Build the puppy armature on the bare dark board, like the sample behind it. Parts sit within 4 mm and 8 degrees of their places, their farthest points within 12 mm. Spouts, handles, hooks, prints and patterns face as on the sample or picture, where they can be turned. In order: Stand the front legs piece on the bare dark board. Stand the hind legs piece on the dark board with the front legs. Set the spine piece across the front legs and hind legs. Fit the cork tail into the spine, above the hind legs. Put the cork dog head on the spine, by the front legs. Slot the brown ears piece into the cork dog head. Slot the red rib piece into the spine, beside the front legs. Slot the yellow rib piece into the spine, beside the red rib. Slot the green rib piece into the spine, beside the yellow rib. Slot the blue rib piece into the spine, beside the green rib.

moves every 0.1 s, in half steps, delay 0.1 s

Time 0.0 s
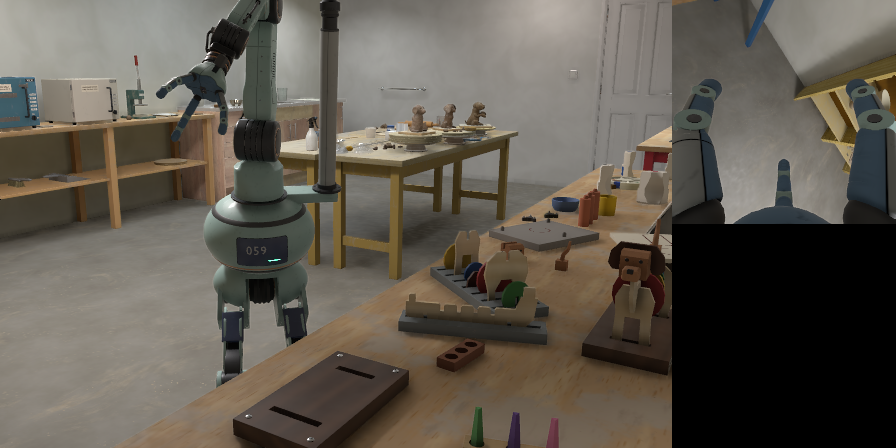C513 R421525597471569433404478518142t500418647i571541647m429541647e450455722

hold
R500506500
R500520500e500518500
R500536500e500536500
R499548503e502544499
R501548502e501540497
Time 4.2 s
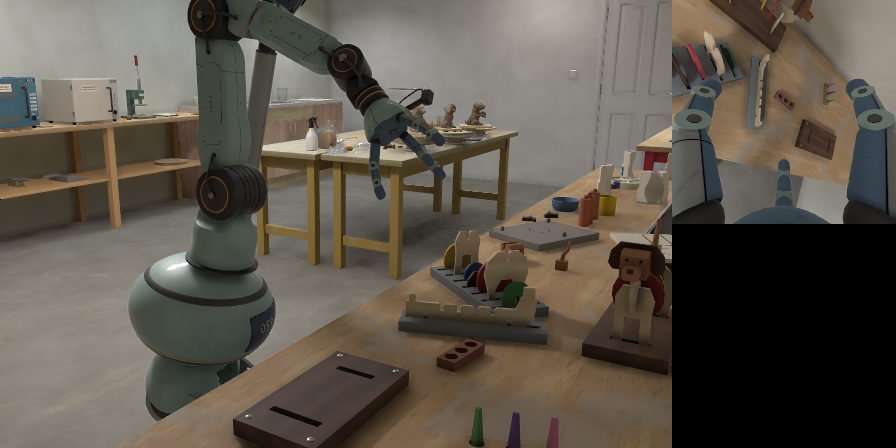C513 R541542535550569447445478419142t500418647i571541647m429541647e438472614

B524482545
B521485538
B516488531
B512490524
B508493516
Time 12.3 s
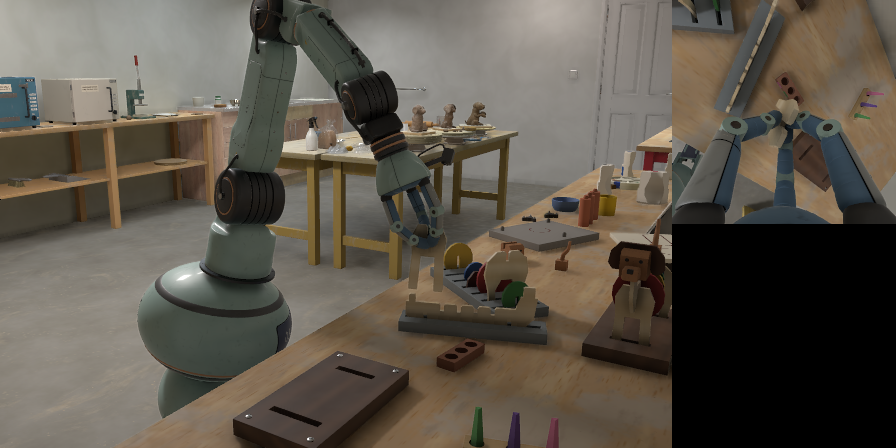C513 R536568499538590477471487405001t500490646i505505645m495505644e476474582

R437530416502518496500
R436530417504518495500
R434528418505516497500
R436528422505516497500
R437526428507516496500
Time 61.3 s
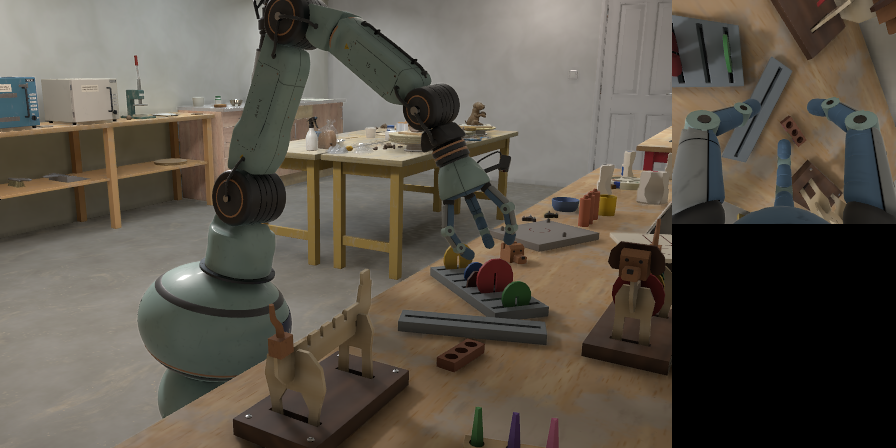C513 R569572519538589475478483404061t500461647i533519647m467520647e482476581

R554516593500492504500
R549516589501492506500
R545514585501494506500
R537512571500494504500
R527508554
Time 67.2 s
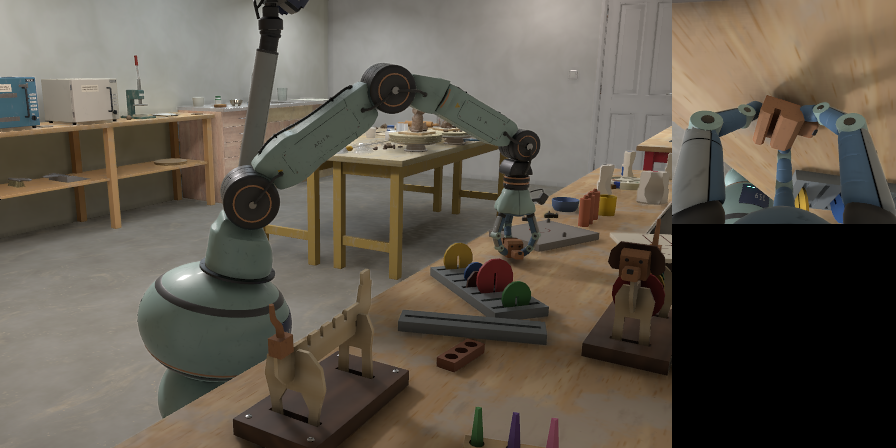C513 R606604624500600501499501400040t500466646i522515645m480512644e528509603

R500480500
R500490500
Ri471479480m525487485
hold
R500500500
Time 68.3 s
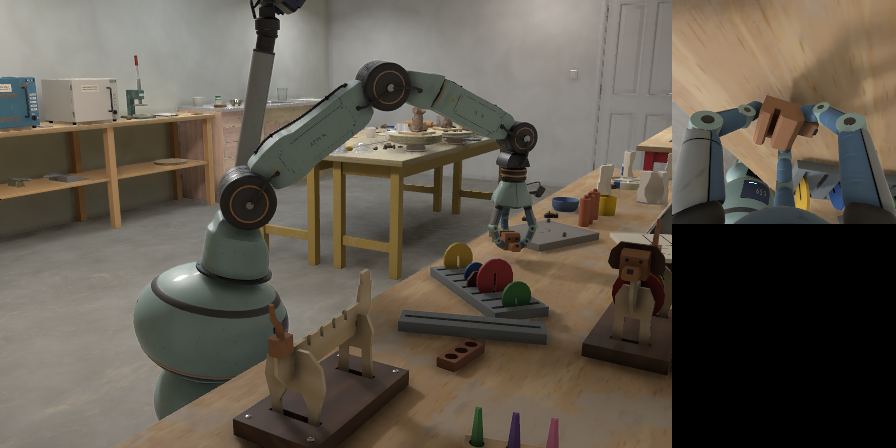C513 R603601625499600501500501400040t500466646i523515645m480512644e525507602

B466472524
B462468528
B460466530
B459465531
Rt500527488i472478480m524488486 B459465531
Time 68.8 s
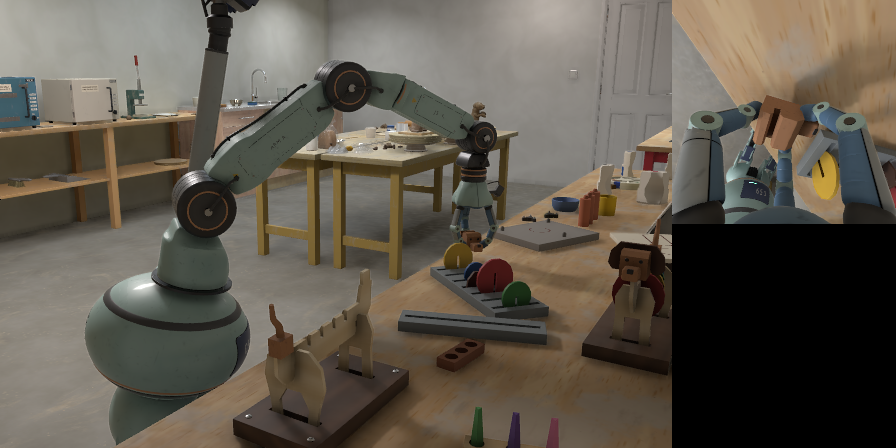C513 R575600622499600501511501401040t500466646i523514645m481513644e499507591

B461467529
B466471525
B471476521
B478481517
Ri472478481m523487488 B485488511
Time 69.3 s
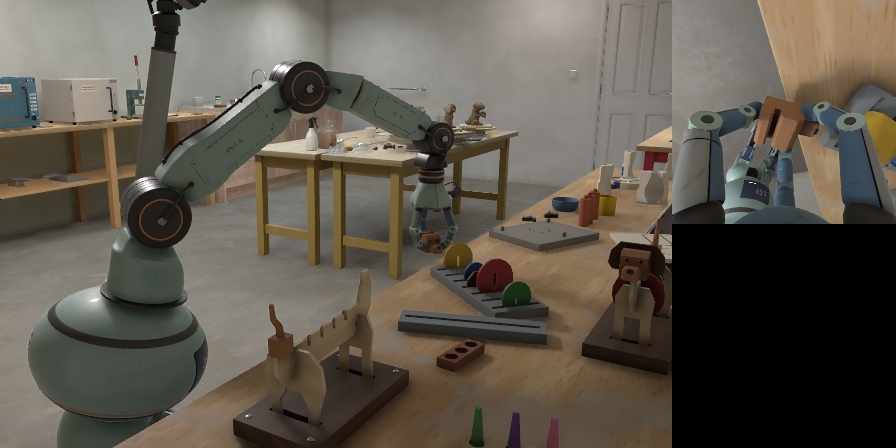C513 R554600618499600501520501402040t500467645i523515645m481513644e482507582

B493494505
hold
hold
hold
hold
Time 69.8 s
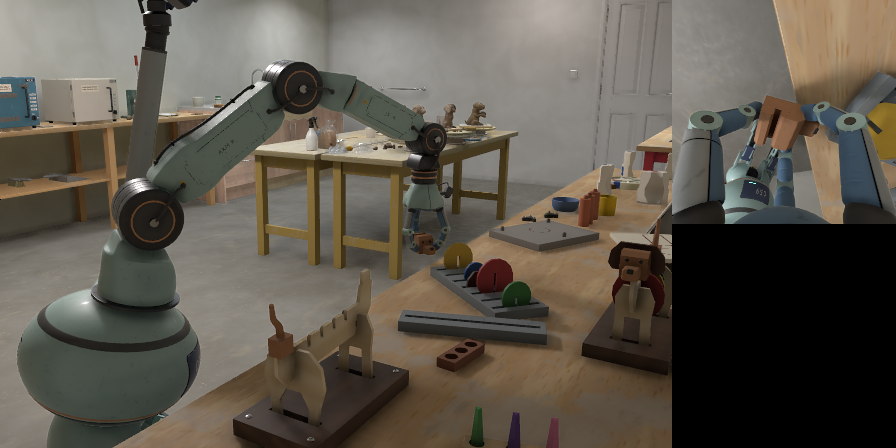C513 R551600618499600501521501402040t500467645i523515645m481513644e478507579

hold
hold
R499498498
R499496494499498498500
R494488482499492494500
R489478469498488489500m523488488
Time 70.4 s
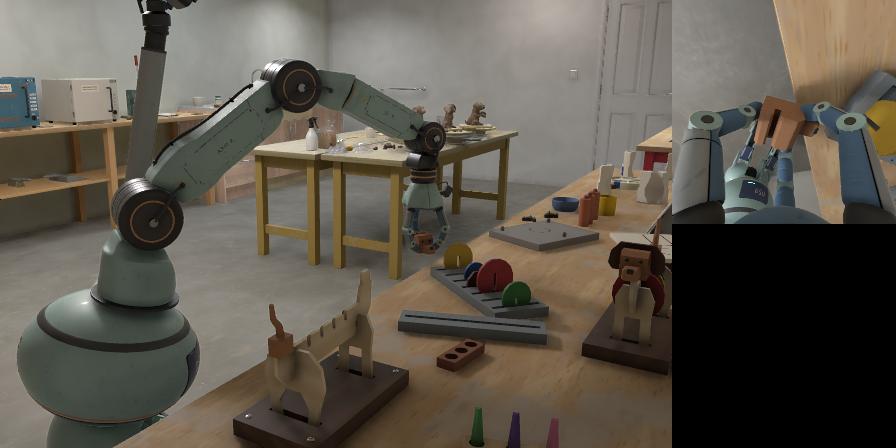C513 R550599616501600501524500403040t500467645i523515645m481513644e477505578

R485464451498482485500
R482458437496476481500
R478460427494472478500
R476466426492470479500
R475470422491470480500
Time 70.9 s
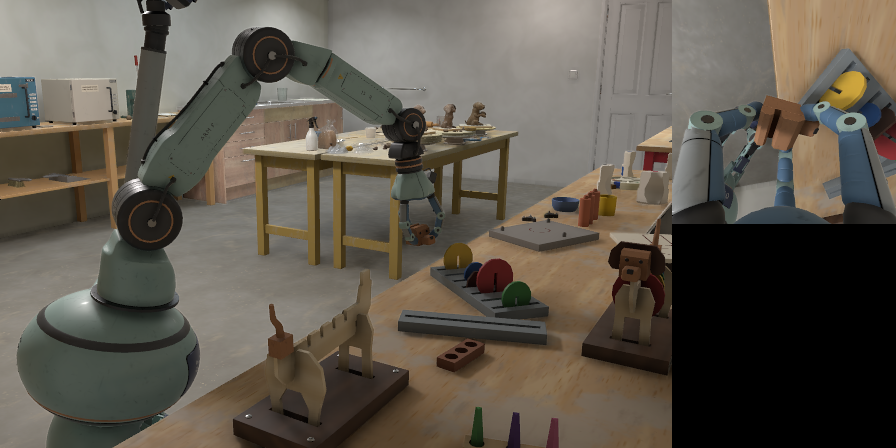C513 R546589599519598499544491411040t500467645i524515645m481514645e462489567

R476474419491470480500
R476478419490470483500i471478480m522488488
R475478417488470486500
R476478415488468486500
R475478413486468487500
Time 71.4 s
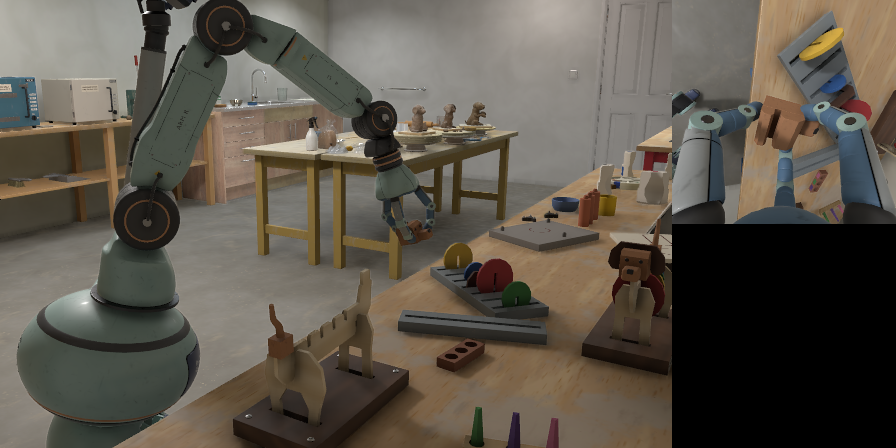C513 R541583578534594498563476427040t500467645i523515645m481514645e449480558

R474476411484468488500
R474476411485468490500
R475476408484468493500t501527488m521488489
R475476406484468496500
R475474406483466498500
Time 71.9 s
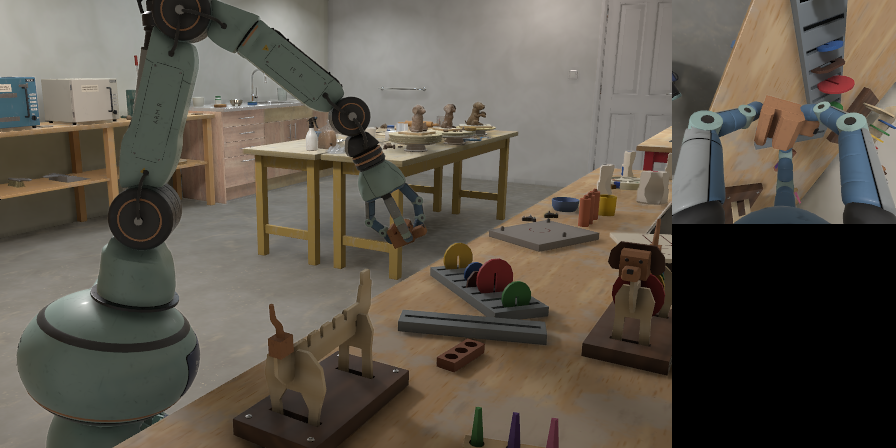C513 R534576551545589499580459456040t500467645i523515645m481514645e431474552

R474476407484466500500
R475476406483466503500
R475476406484466505500
R476474407485466506500
R476474407483466507500
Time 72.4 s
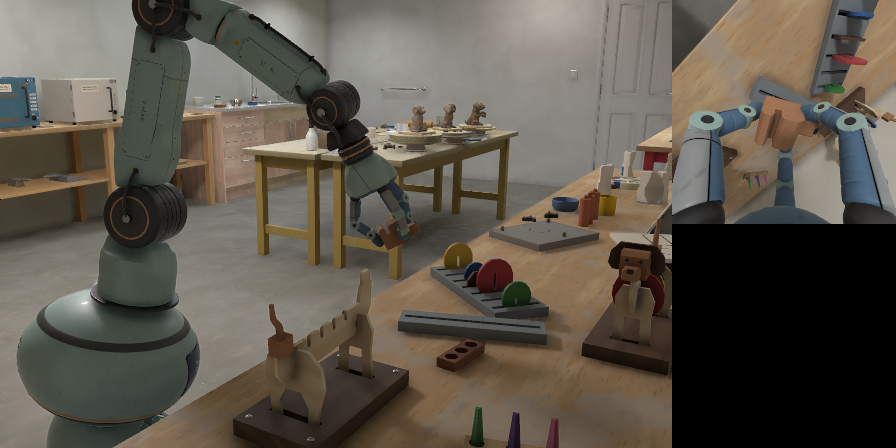C513 R528569528544590501589457485040t500467645i523515645m481514645e427473553

R476476407484466509500t501527488m520489489
R478478411488468511500
R479478413489468513500
R478478414488468516500
R479478415491468517500
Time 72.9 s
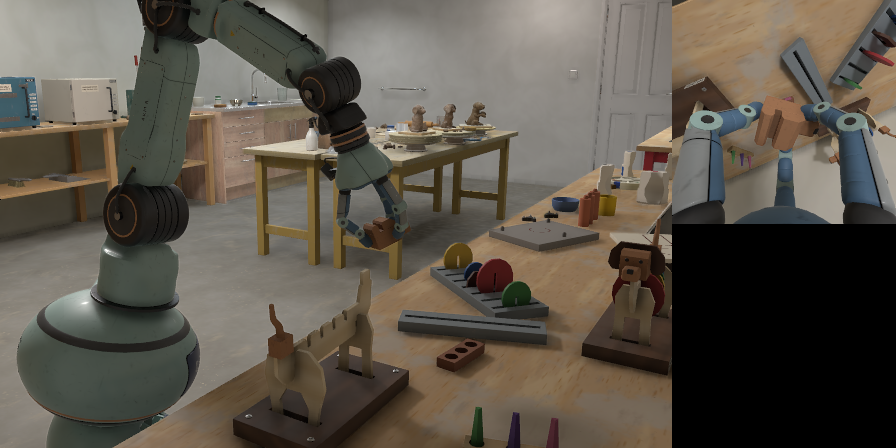C513 R521562500534594503592467522040t500467645i523515645m481514645e433474549

R480480417494468517500
R480482417495468519500
R482484420495470519500
R482490425498472520500t501527488i471478480m520490490
R483498431499472519500
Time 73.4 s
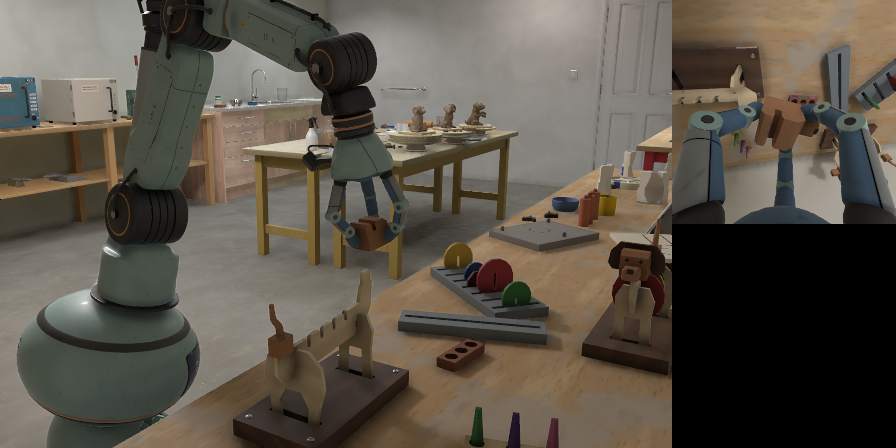C513 R515558479516599507585483549040t500467645i523515645m481514645e444479536

R488506444499478514500
R491508461500484512500
R495506480500492507500
R497502490499496503500
hold
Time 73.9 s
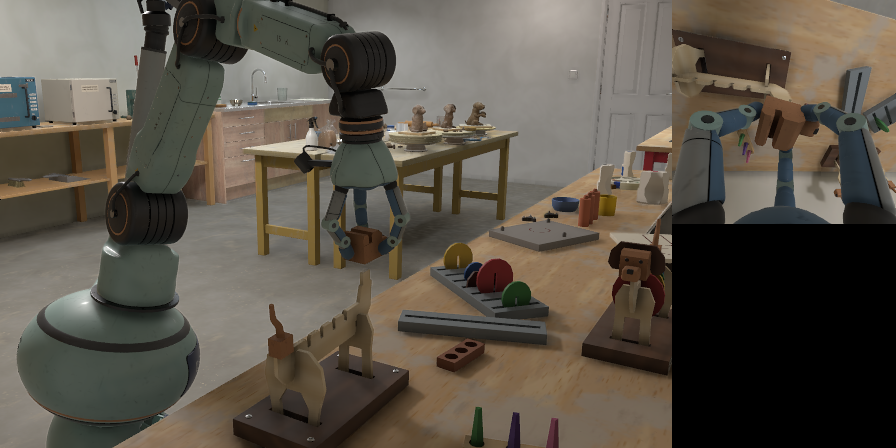C513 R512559469506599508579490560040t500467645i523515645m481514645e450483528

R500500500
Rt501527488m519490491
hold
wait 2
R500502500
R501504502498496501500
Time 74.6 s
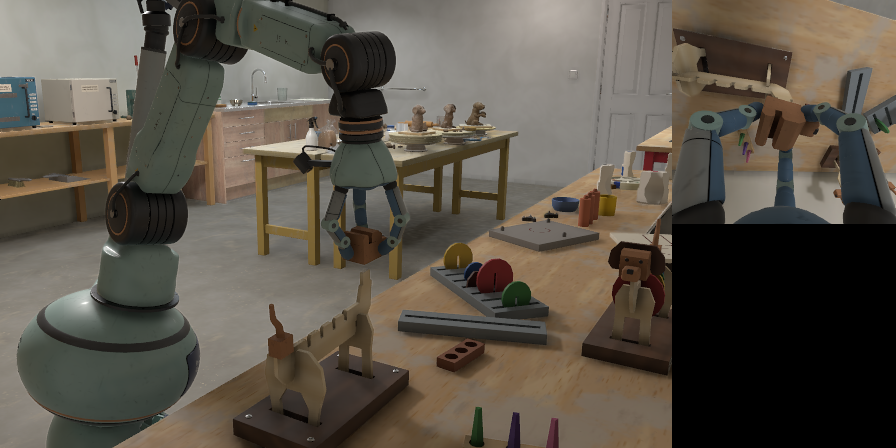C513 R512559469506599508579490561040t500467645i523515645m480514645e450483528

R502506503498492501500
R503508505498490504500
R504512507498488504500
R504514507497488502500
R501516506498492501500
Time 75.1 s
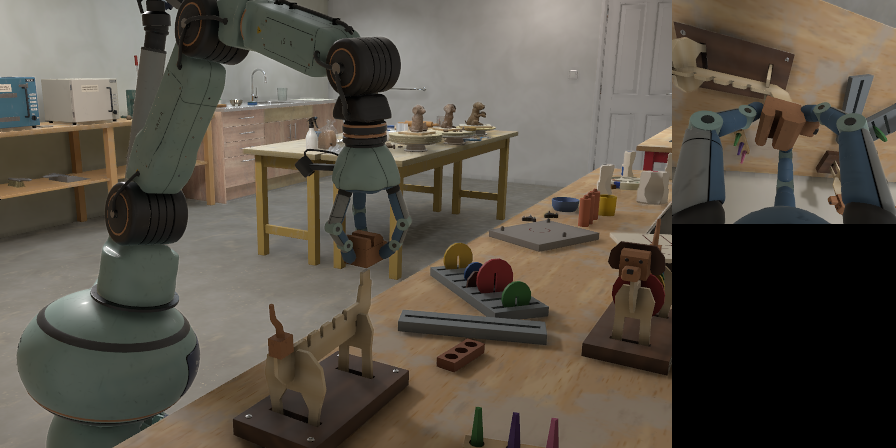C513 R513561470503600507574493566040t500467645i523515645m480514645e451483528

R502518503498496501500
R502522503498498501500
R502522503497498502500
R502518503495500503500
R502518503493500504500
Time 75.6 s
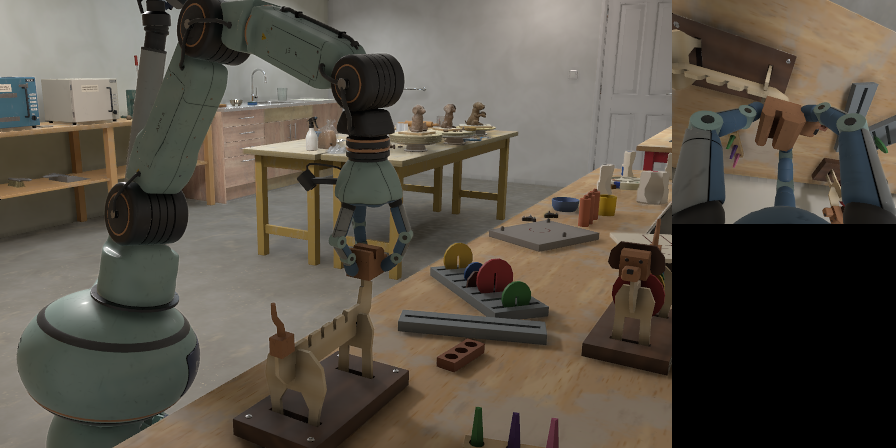C513 R513566471502600504571495570040t500468645i523516645m481514645e452483529

R502518503493500504500t501525489
R503518505491500505500
R503520505491500505500
R504518502493502504500
R502518503495502503500
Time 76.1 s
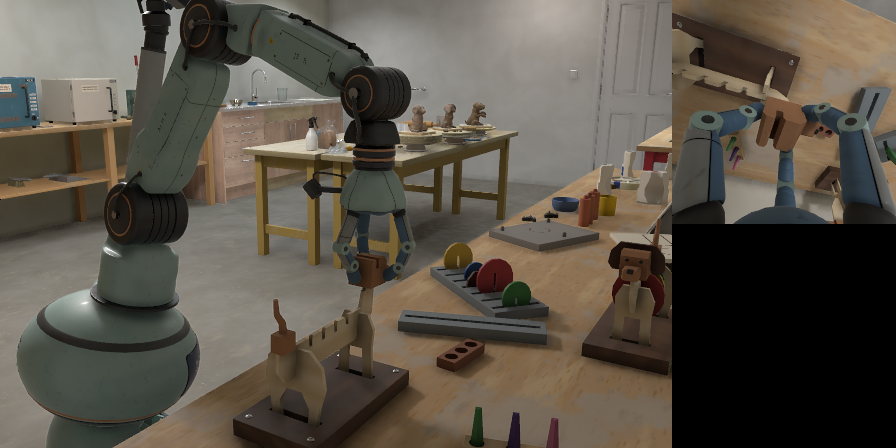C513 R514571473498600497572504570040t500468645i523516645m481515645e453484531

R501516502497500502500
R500514500
R499514498
R499514498
hold
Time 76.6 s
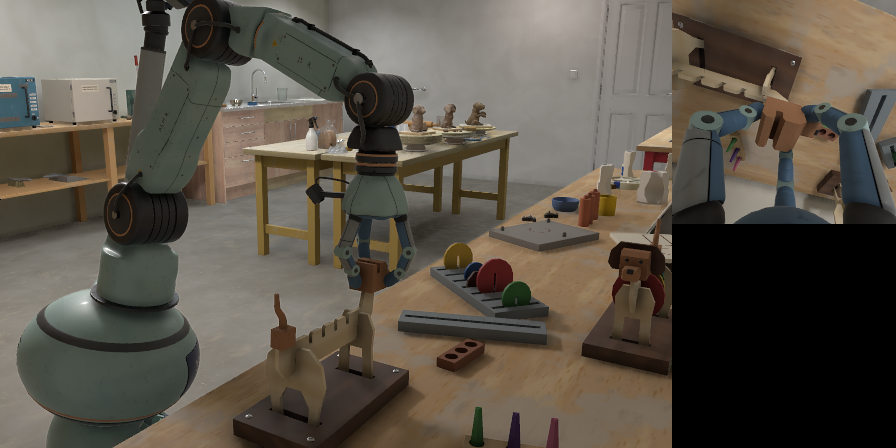C513 R514572473497600495572506569040t500468645i523516645m481515645e453484531

hold
R500506500t501513495i484487492m510495496
R500500500t500499500i499500500m501500500
Rt500498500i502501500m499501500
Rt500497500i503502500m497502500
R497500499t500493500i508504500m488506500
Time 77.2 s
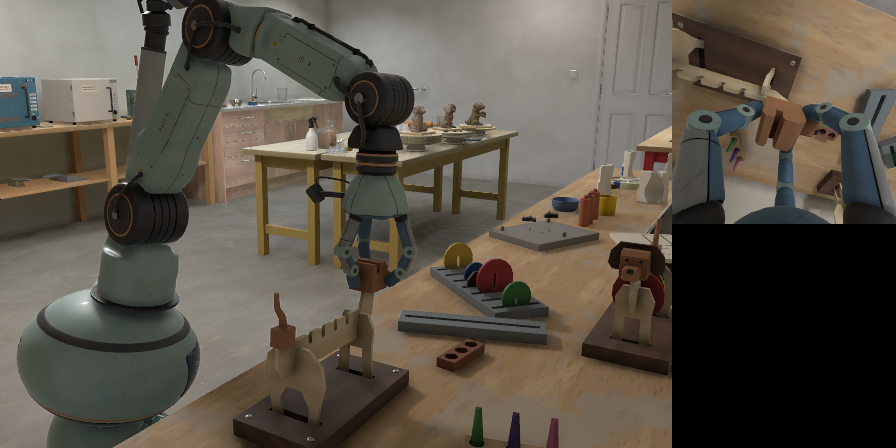C513 R515572473497600495572506569045t500465645i525517645m479515646e453484531

R498494501t500491502i510503501m485506501
R499480503499502498500t500495502m489504501
R502466508499504494500t500501501i504500501m495501501
R508452518497512488500
R518442531499520482500t500502500
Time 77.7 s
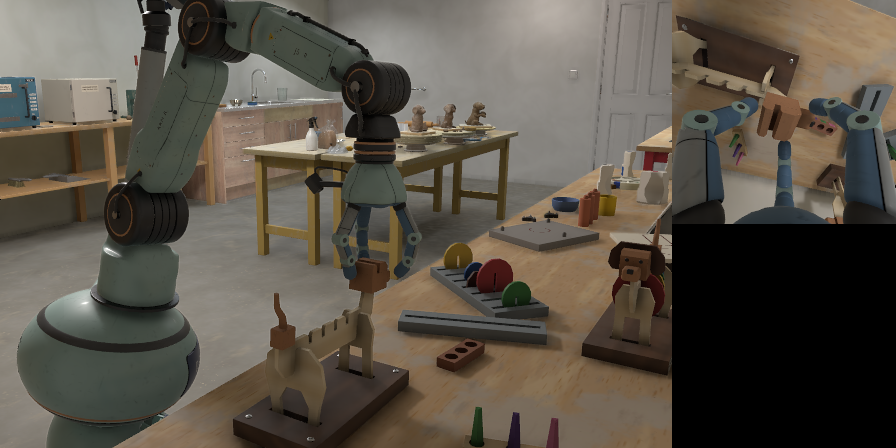C513 R515565475501600494575503566065t500459647i535520647m465521647e450481534

R530448547501530474500
R539466559502536467500t500506500i495497500m505497500
R545488566503542466500t500512500i490494500m511493500
R549506573508546465500t500512500i489494500m511493500
R550520575511546468500t500512500i489494500m511493500
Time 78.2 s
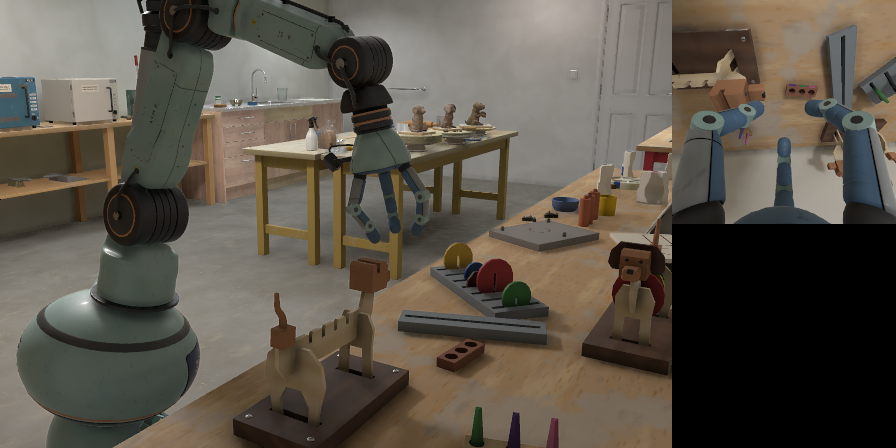C513 R526558491526596492591478536045t500471647i527516647m473515647e440476544

R552528578512548470500t500511500i489494500m511494500
R555530579517546474500t500504499i495497498m505497498
R559532581519548477500t500512495i484491493m516491492
R559534581522548482500t500504499i495497498m506497498
R559534581525548488500t500512495i486492493m514492493
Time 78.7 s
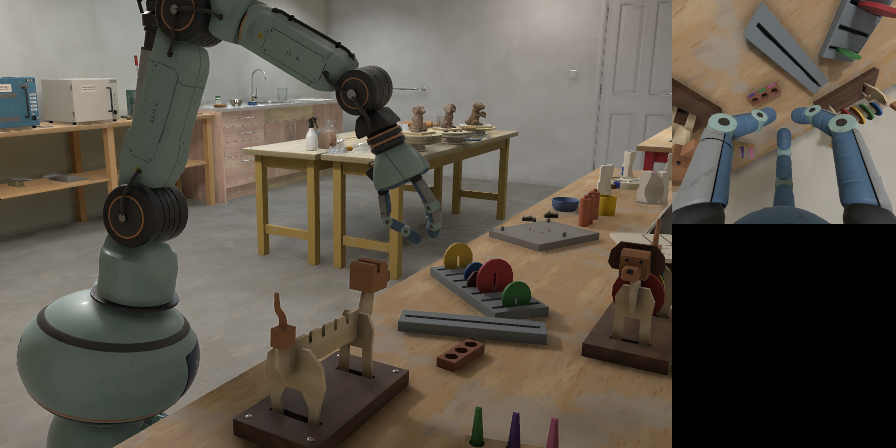C513 R542566513543590490589456488011t500485644i511507643m489506643e439476548

R559532581527546494500t500497503i504502504m495503504
R559532581525546499500t500503499i496497499m504498499
R559532581525548504500t500494504i507504505m492505505
R561530580526550508500t500496502
R560530579523550512500m494503503
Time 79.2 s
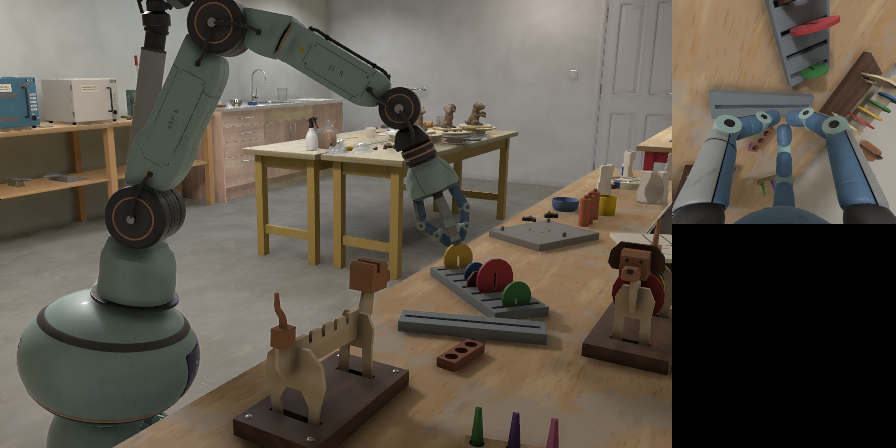C513 R556574534538592492576464446011t500485646i511506645m489507645e450480549

R559530577522548517500i503502501
R557530574522548522500
R556530572520548526500
R552530565515542526500
R548530560511540526500
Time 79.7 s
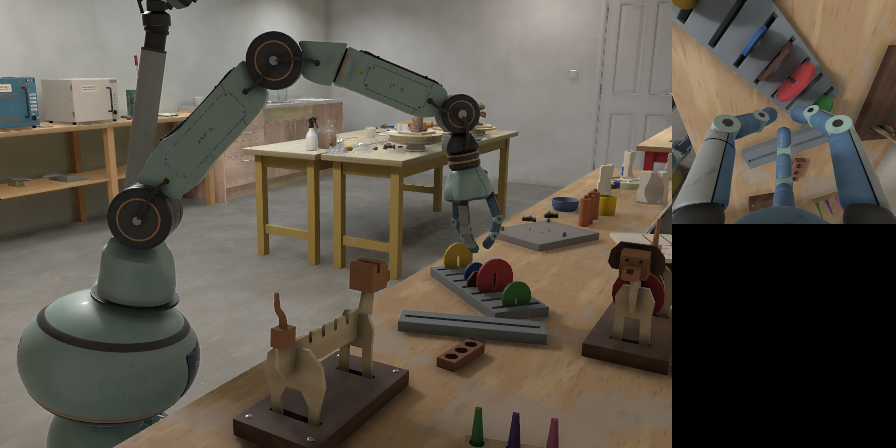C513 R570582554516599497548490413020t500482647i516509647m485509647e473496553

R538526545508530521500
R525520532505520516500
R512510516503512510500
R507506508
hold
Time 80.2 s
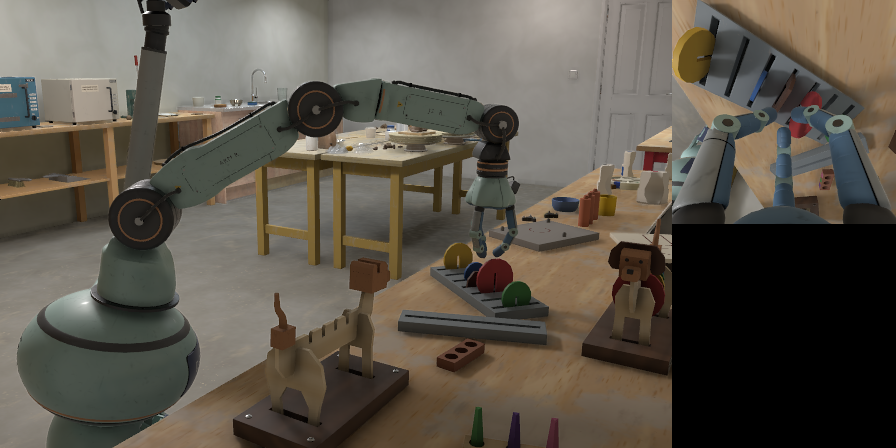C513 R577588564499600500529501404020t500482647i516509647m485509647e491517556

R500500500500500500500
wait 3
R500502500
R500504500
R500510500
R497520499
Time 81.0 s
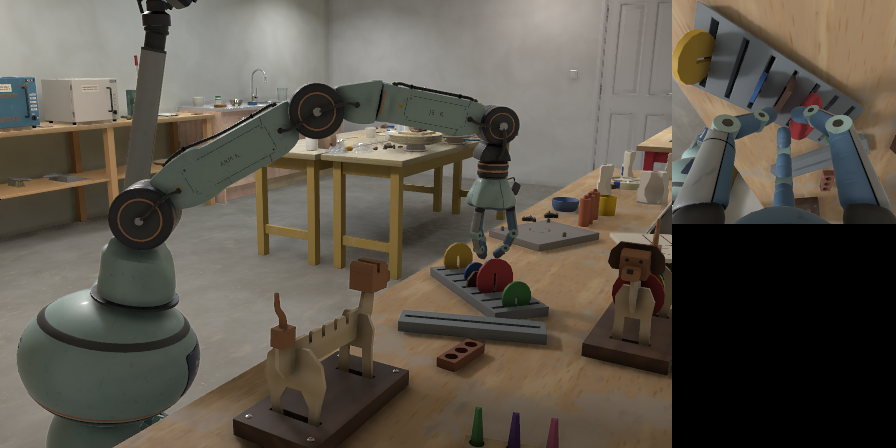C513 R577589564499600500529501404020t500482647i516509647m485509647e491518557

R497528499
R499534498
R500534500
R500532500t500505500i495497500m505497500
R500522500
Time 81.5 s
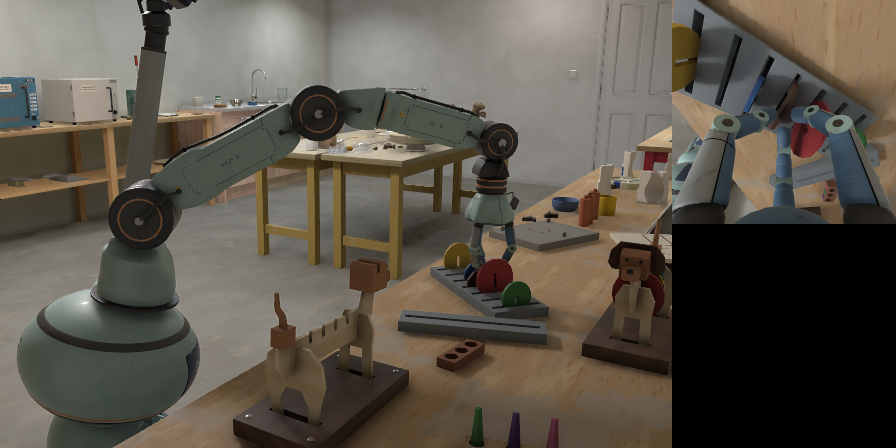C513 R577597564499600500529501404019t500482647i516509647m485509647e492519557

R500516500t500505500i495497500m505497500
Rt500505500i495497500m505497500
Rt500500499i495497500m501500500
R500502500t500500499i494496499
Ri494496499
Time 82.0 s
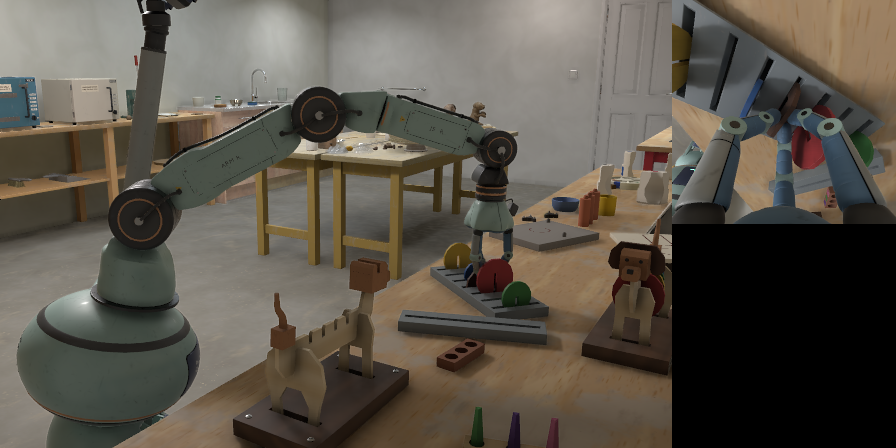C513 R577600564499600500529501404008t500486647i509506648m490506647e492519557

Rt500513495i488492492m514491492
Rt500523487i478486481m525485481
R500498500t500529481i471481471m531481472
Rt500527482
R500492500i473481474
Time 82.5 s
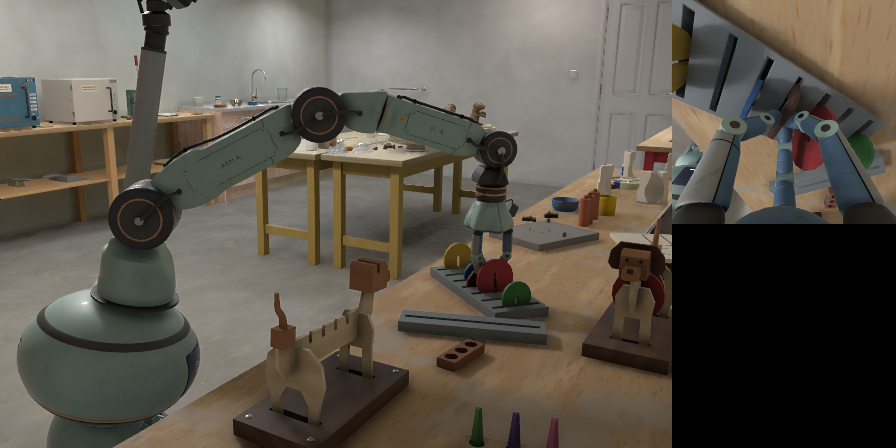C513 R577600564499600500529501404000t500489646i505505646m495505645e492519557

R499484498
R497470495501498497500
R495456491500494496500
R488440484498488492500i471482472
R481428476496482486500
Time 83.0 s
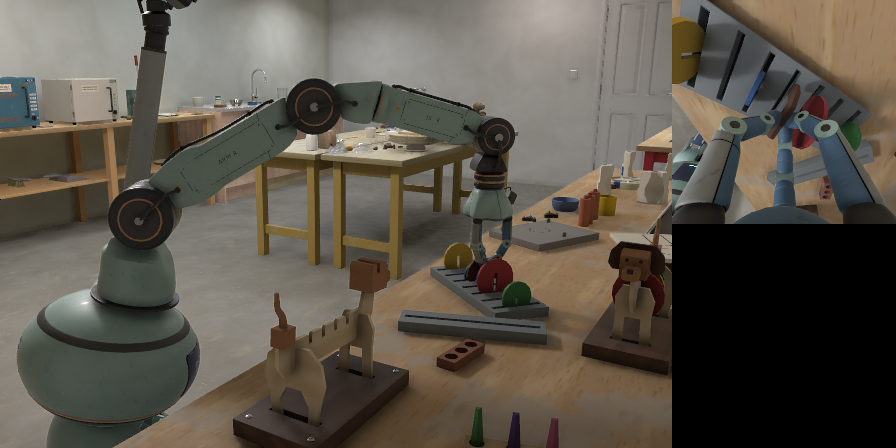C513 R576592563501600500532500405000t500489646i505505646m495505645e490516556

R471424466494476482500t500526483
R463430457492470479500
R461442449489462477500
R454456441486458476500
R452470438482456478500
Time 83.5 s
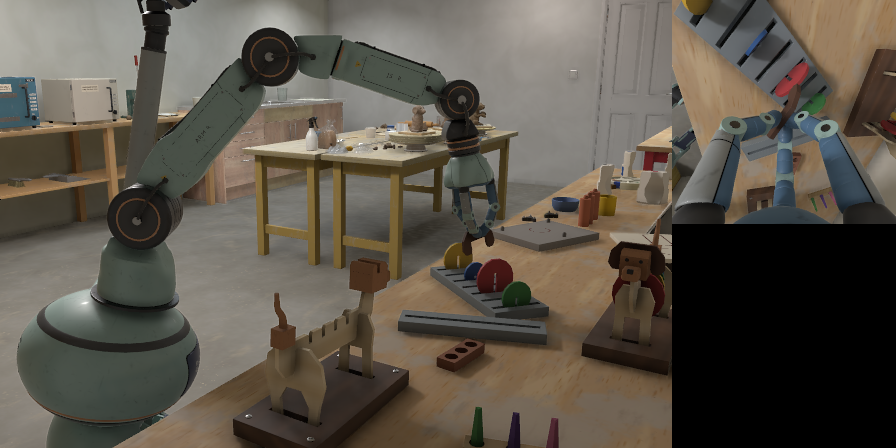C513 R568574551522598496556485418000t500489646i505505646m495505645e472494553

R449476432480454482500
R447478429479452484500
R447478429477452488500
R446478427474450492500
R446478427474450494500
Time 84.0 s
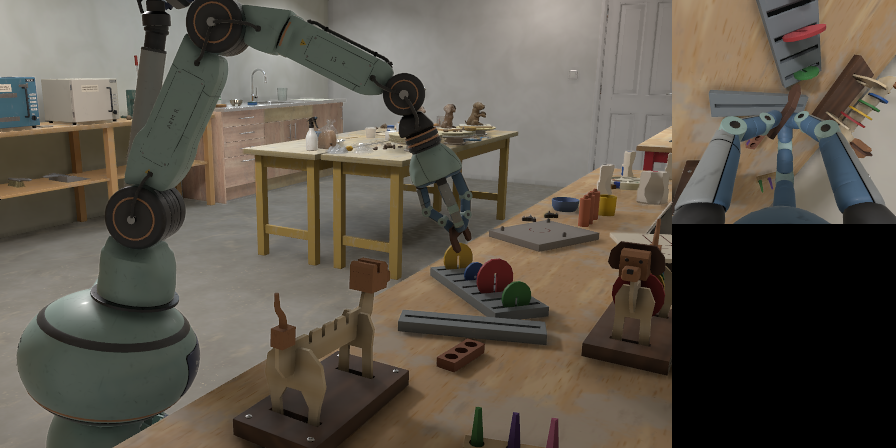C513 R553566530541591492582459459000t500489646i505505646m495505645e446479549

R444478424474450499500
R445478425475450505500
R446478423474450511500
R449478423475450512500
R448478426478450518500
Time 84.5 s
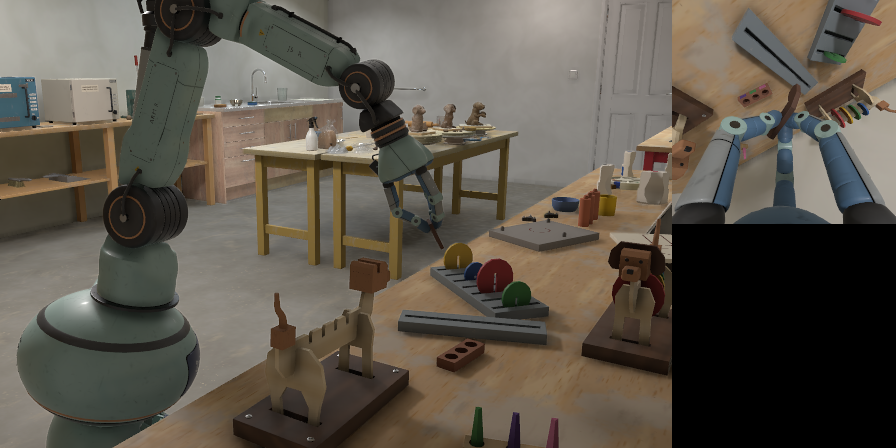C513 R539560508542590491590459511000t500489646i505505646m495505645e437475549

R449476428480452521500
R451476427482452524500
R454478429484452528500
R455480431488452530500
R456482433491454533500
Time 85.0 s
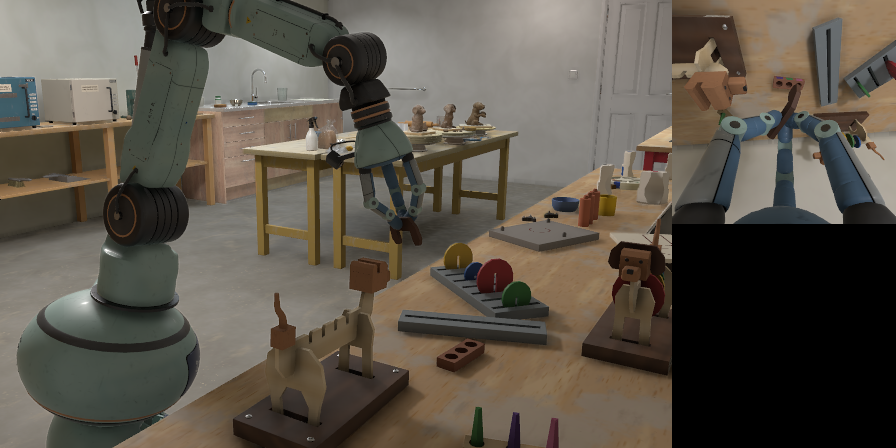C513 R526554491528596492583480552000t500489646i505505646m495505645e438476546

R458488436494456534500
R461494441497460534500
R468500449499466531500
R477506460500472523500
R483508475500482516500
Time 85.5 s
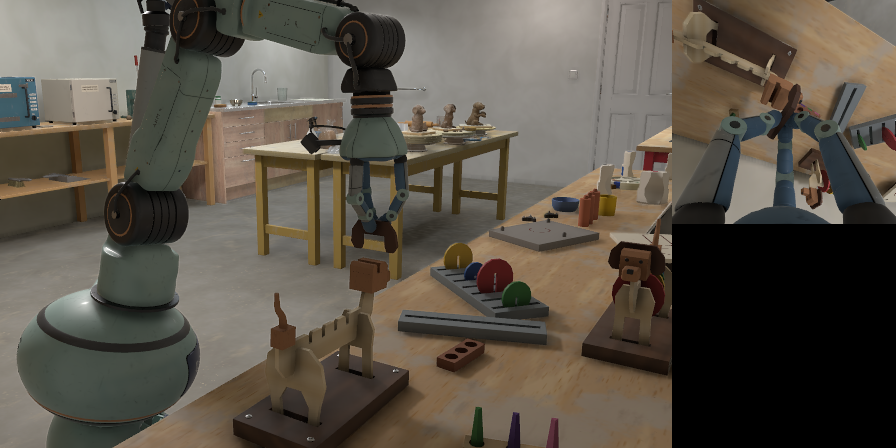C513 R515553475502600495560503580000t500489646i505505646m495505645e447480536

R491504489501492509500
R498502497
hold
R500500500
hold
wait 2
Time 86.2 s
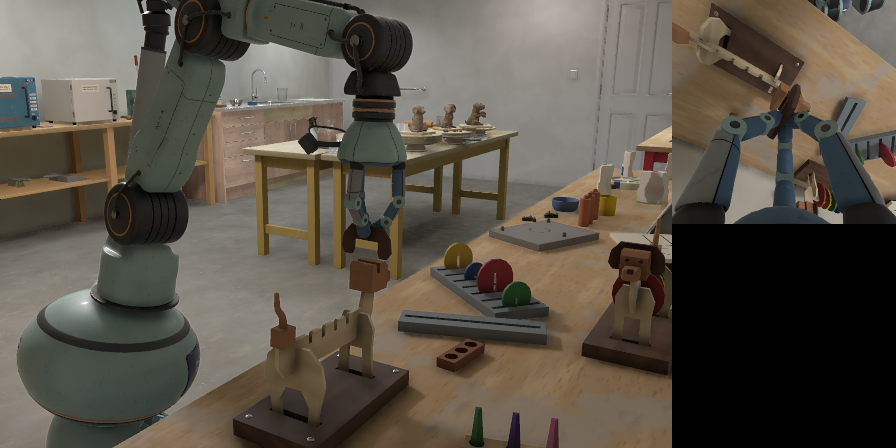C513 R513554472497600495555506583000t500489646i505505646m495505645e450482533

hold
R500502500
R500506500
R501510502498498501500
R501514502
R501516502498500501500
R503520501
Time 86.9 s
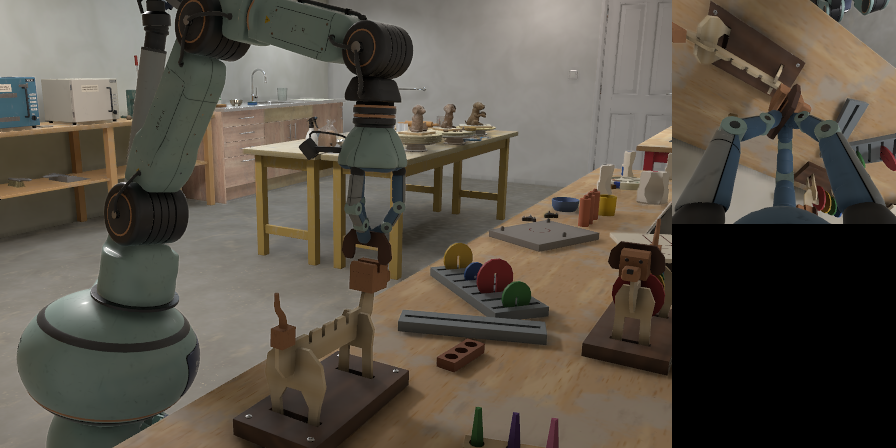C513 R513557473496600494554507584000t500489646i505505646m495505645e450482533

R503520501498500501500
R500520500
R500524500
R499522498
R499516498
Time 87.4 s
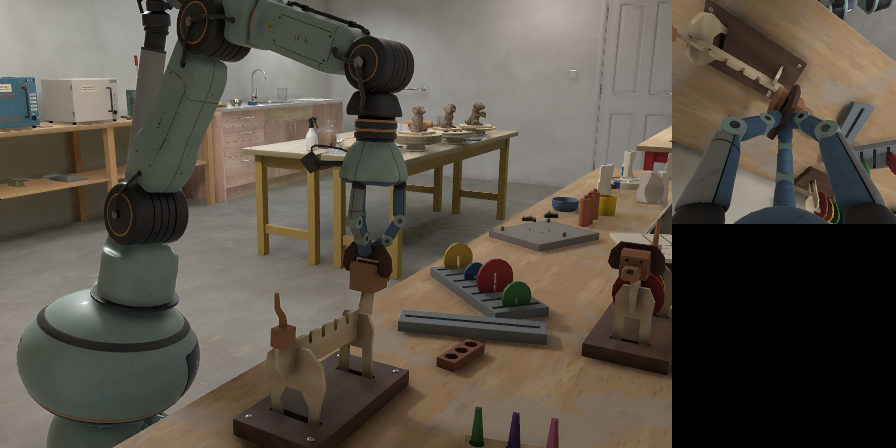C513 R514561473496600493554508584000t500489646i505505646m495505645e451482533

R499510498
R500508500
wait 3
R500502500t500514493i484490488m516490489
R500500500t500501500i499500500m501500500
Rt500498500i502501500m498501500
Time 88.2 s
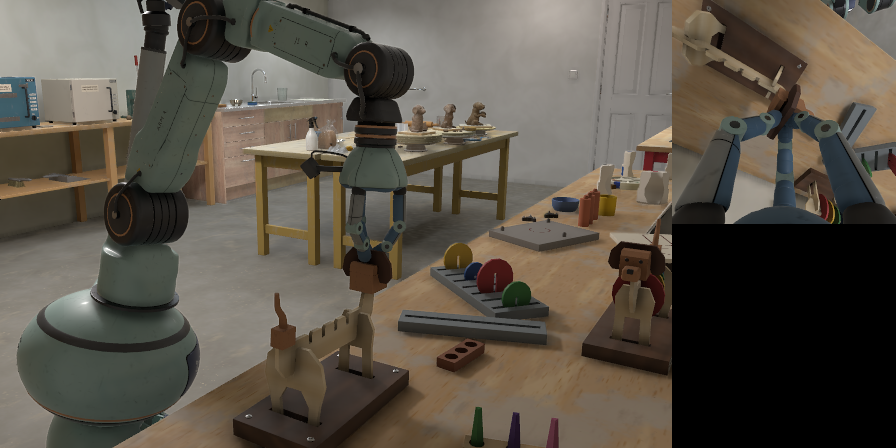C513 R514562473496600493554508584001t500489646i505505646m495505645e451482532

R500500500t500496500i503502500m497502500
R500496500t500497499i502501499
R500490500
R499480498t500501500
R498474497502500499500t500502500
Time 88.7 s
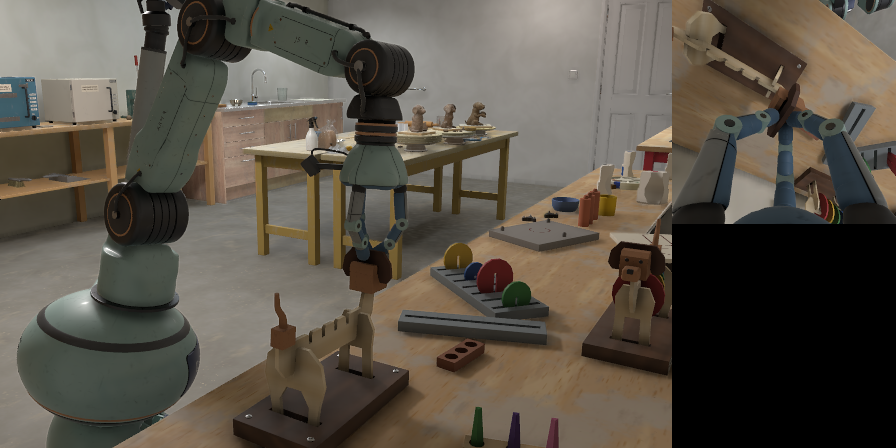C513 R514561473495600493554508584009t500485646i508507646m491507646e451482533

R495480491507500496500
R493488488509498492500i504501500m498500500
R493500488508498493500t500499500m497500500
R496508493507500496500i504501501m496500501
R498514497
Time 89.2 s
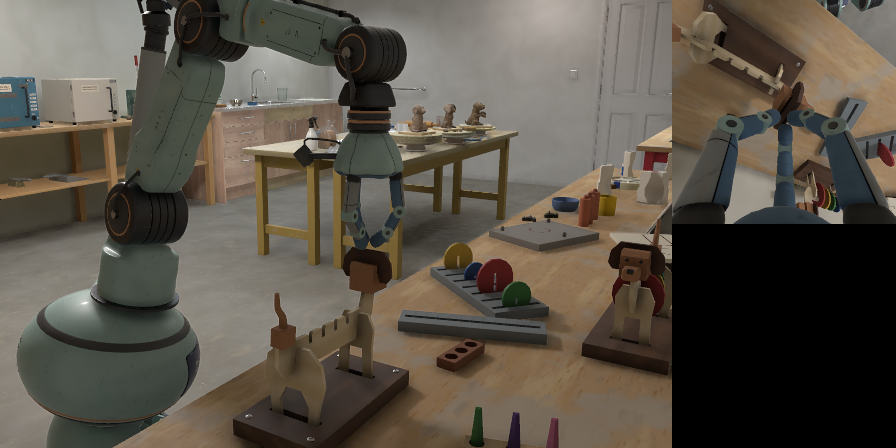C513 R512557470500600499554501584010t500486646i511508646m490507645e450482531

R498516497t500499501i502500501
R499518498m498501501
R500516500
R500512500
Ri503500501m497502501
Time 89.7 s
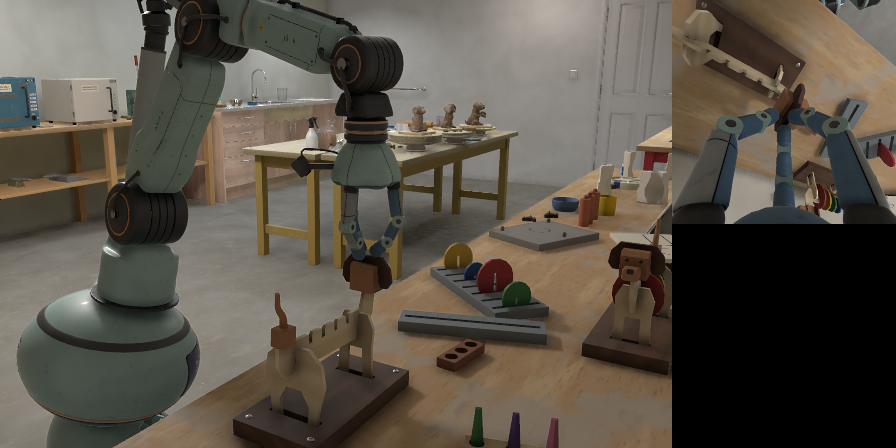C513 R512560470500600501554499584013t500485647i512507646m488507646e450482530

R500506500
Rm497502502
Ri504501502
Rm497502502
R500504500i505501502
R500502500
R501498502i505501502m496502502
R507492508498498497500
R513488518496494493500t500498499i505502501m495503501
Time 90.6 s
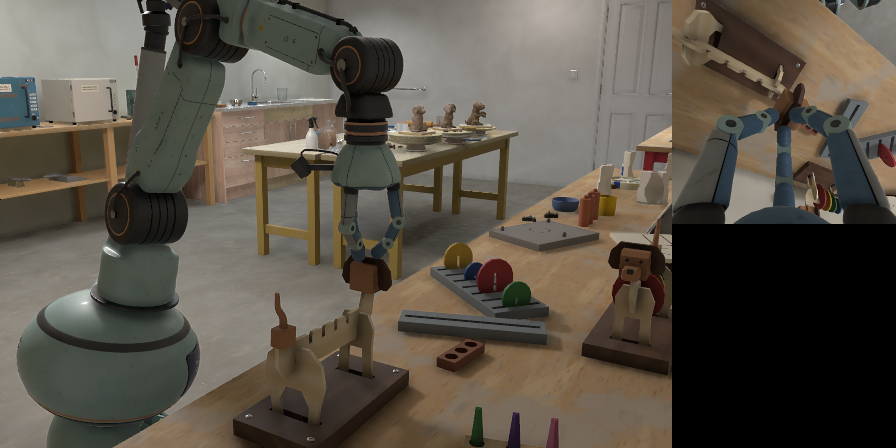C513 R512560470501600500554499584017t500485647i515508647m486508647e450482530

R524486533495490487500t500497500i501501500m499501500
R534488547492488482500t500498500i499500499m500500499
R544496560489484477500i498500499
R549506569488480475500m501499499
R552514574488478475500
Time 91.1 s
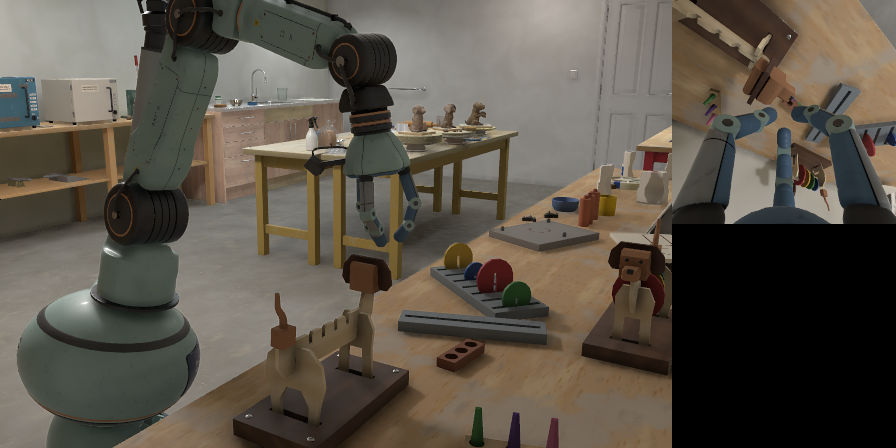C513 R521558482517598494544498590021t500482647i516509647m484509647e445479538

R554518573487480478500
R558520575488478479500
R560522579491478480500
R559522577493478483500
R558522575492478486500
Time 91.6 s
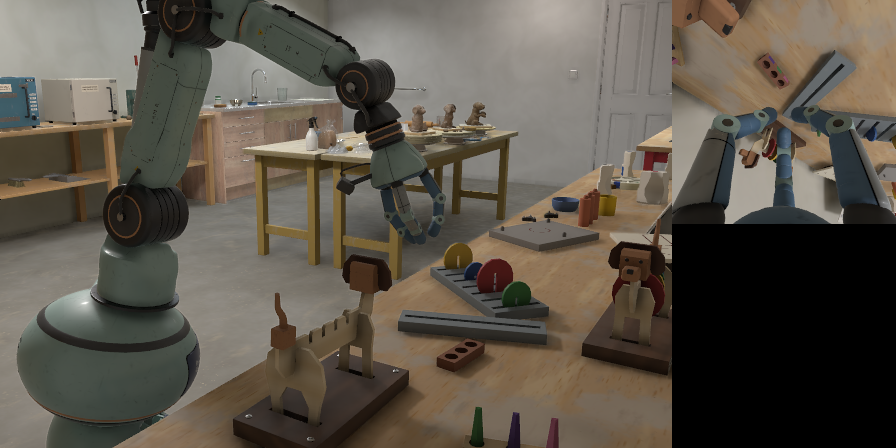C513 R539564505539591489523502597020t500482647i516509647m484509647e440476547

R558524575493478488500
R560524579494478490500
R560522576496478493500
R559522574499478494500
R559522574500478496500
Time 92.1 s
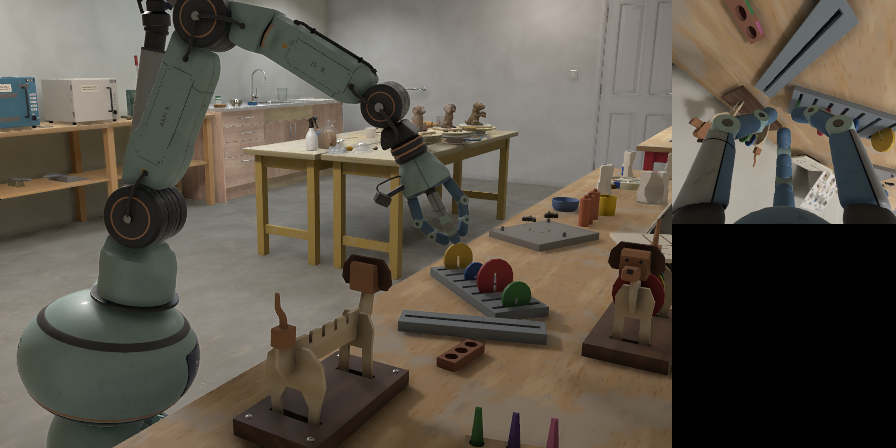C513 R553569524547588492505507600020t500482647i516509647m484509647e445478548

R560522576502478499500
R560522576503476501500
R560522576505476501500
R556520569506478503500
R550518561506480503500
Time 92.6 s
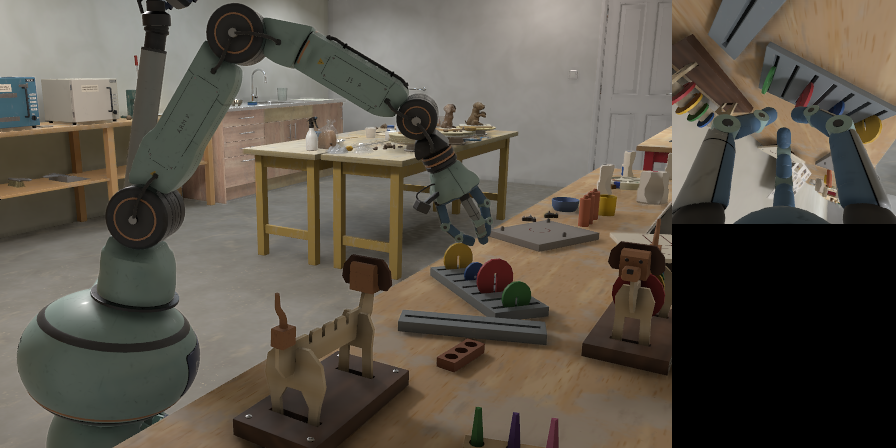C513 R571576547547588505482504598020t500482647i516509647m484509647e461486550

R539514547506484503500
R526510533505488501500
R515506519503492501500
R507502508
hold
